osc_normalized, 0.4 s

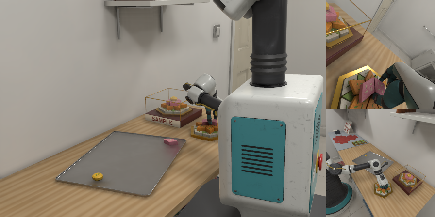R 387 -756 58, -1 -1 -100, -11 -99 1, 18, tips 15 24 124, 15 68 126, 7 45 66, -10 42 59, -22 40 54. Base. Camera -116 653 610, 45 -84 -32, -88 -47 -2

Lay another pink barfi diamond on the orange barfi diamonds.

[0.000, 0.000, 0.000, 0.000, 0.000, 0.000, 0.48, -0.001, -0.038, 0.001, 0.000, 0.048, 0.002, 0.000, 0.000, 0.000, 0.000, 0.000, 0.000, 0.000, 0.000, 0.000, 0.000, 0.000, 0.000]
